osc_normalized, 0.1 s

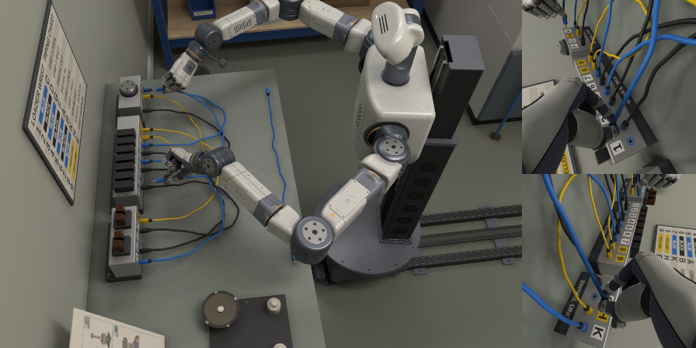R 758 -103 104, 79 2 -62, -2 100 0, 0, tips 13 35 125, 16 54 126, 6 45 63, -10 43 56, -22 42 51. L 694 252 104, 73 31 -61, -31 94 12, 0, tips 14 -37 125, 16 -56 126, 7 -45 63, -10 -43 56, -22 -42 51. Base. Camera 354 1064 1322, 5 -57 -82, -100 -6 -2

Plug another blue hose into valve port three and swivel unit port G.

[0.027, 0.029, -0.026, 0.006, -0.004, 0.054, 1.00, 0.000, 0.006, -0.006, 0.000, -0.018, -0.004, 0.000, 0.000, 0.000, 0.000, 0.000, 0.000, 0.000, 0.000, 0.000, 0.040, -0.050, -0.029, 0.011, 0.019, -0.054, 1.00, 0.000, -0.006, -0.006, 0.000, 0.000, 0.000, 0.000, 0.000, 0.000, 0.000, 0.000, 0.000, 0.000, 0.000, 0.000, 0.000, 0.000, 0.000]
